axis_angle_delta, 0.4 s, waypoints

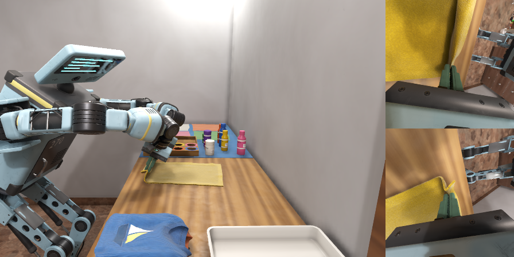R 525 -82 51, -42 13 -90, -90 2 43, 2. L 525 80 48, -43 -12 -90, -90 1 43, 4. Base. Camera 775 -1093 455, -6 97 -22, 100 7 2

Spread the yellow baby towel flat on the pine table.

right position: 0.6 0.0 -1.2; rotation: 0.02 1.00 0.02 7.2; gripper: 0.0
left position: 0.7 0.0 -1.3; rotation: 0.05 1.00 0.01 7.0; gripper: 0.1
